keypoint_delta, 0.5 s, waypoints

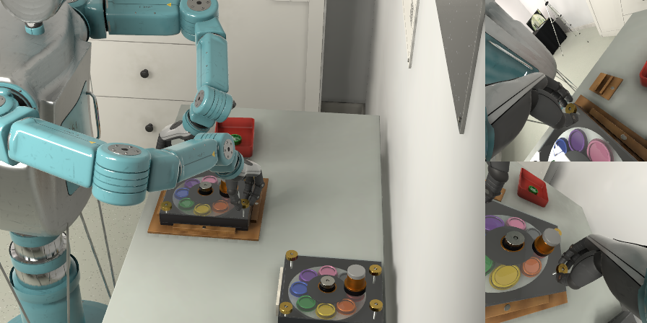R -7 1091 1425, -1 100 -1, 68 2 73, 16, tips 14 32 124, 24 62 125, 6 63 124. L -159 1088 1572, 1 100 1, 91 -1 -41, 25, tips 15 -26 124, 24 -66 125, 6 -66 125. Base. Camera 1150, 0 57 82, 100 1 0

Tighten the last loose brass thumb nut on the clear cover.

R501499499505500531498499476t503513496i499493498m500494498 L500500500502501540495501460t500501500i500499500m500499500 B500500500
